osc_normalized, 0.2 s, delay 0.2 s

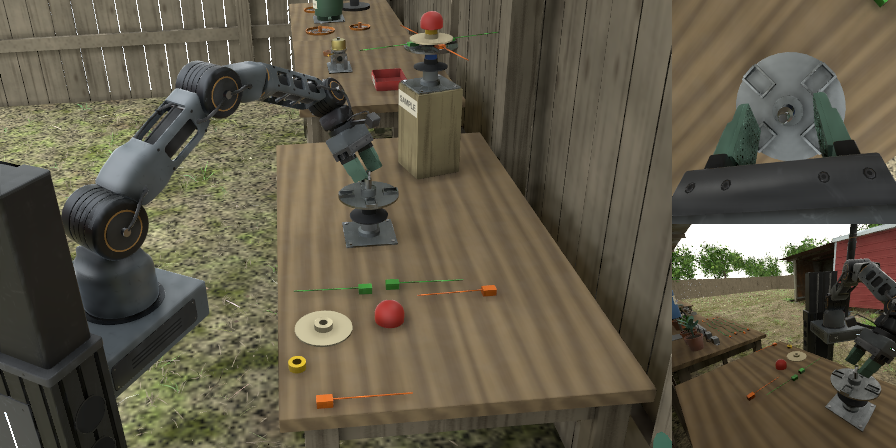R 620 -245 166, -5 -55 -83, -100 10 0, 54. Base. Camera -745 -894 848, 77 42 -48, 45 -89 -4

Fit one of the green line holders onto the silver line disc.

[-0.059, -0.192, -0.030, 0.038, -0.005, 0.141, -0.26, 0.000, 0.000, 0.000]
